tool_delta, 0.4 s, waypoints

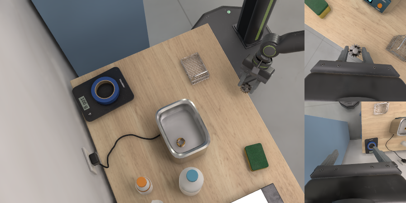R -179 957 825, 0 100 0, 40 0 -92, 110. L 274 1382 541, -28 89 -37, -79 1 61, 41. Camera 1480, -6 94 33, 100 6 0

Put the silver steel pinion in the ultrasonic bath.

R500500500500500500500 L607598438497501506490
